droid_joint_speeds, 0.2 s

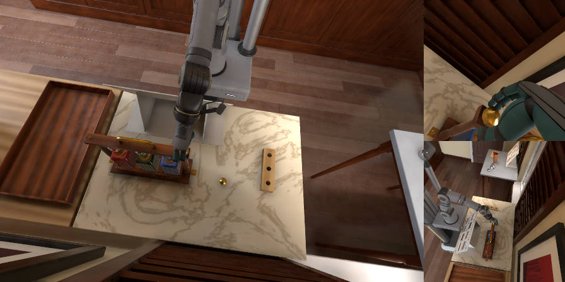R joints 6 5 5 112 -16 28 23, 511 -17 252, -1 -1 -100, 98 -21 -1, 35, tips 12 15 104, 20 63 105, 5 64 105. Torso joints 574. Base. Camera 705 44 802, -39 2 -92, -13 99 8

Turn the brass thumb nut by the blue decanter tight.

[0.66, 0.16, 0.32, -0.19, 1.90, 0.36, -3.05, 0.56, 0.000, 0.000, 0.000, 0.000, 0.000, 0.000, 0.000, 0.000, 0.000, 0.000, 0.000, 0.000, 0.00]
